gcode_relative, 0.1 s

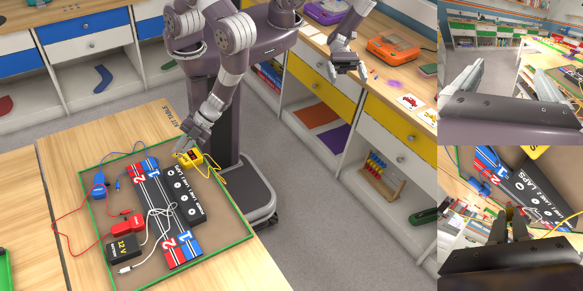R 242 -317 143, 6 -73 -68, 61 57 -55, 15. L 306 306 271, 88 -46 -7, -47 -88 -2, 94. Base. Camera 1043 -536 1034, -62 29 -73, 44 90 -2

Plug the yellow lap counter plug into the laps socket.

T1 G91 G1 X-1.2 Y-5.0 Z-1.7 A0.1 B-5.3 C-5.5 S0.0
